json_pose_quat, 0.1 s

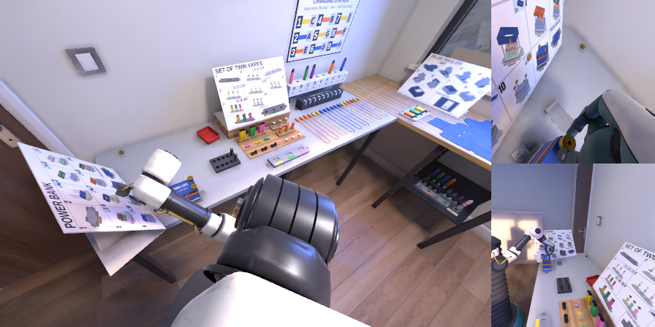R 433 -316 104, 0 -1 -100, 91 -41 1, 7, tips 17 31 125, 16 61 125, 6 44 69, -10 42 61, -22 41 56. Base. Head -69 47. Camera 37 -78 647, 22 -63 -74, -93 -36 3
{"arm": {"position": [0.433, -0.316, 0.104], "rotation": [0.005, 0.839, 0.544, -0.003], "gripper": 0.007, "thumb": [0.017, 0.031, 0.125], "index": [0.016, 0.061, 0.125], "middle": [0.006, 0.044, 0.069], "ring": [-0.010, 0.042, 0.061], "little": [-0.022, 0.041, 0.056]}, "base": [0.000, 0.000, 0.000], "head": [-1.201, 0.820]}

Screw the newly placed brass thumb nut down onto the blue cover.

{"arm": {"gripper": 0.014, "thumb": [0.017, 0.026, 0.125], "index": [0.015, 0.066, 0.125]}}
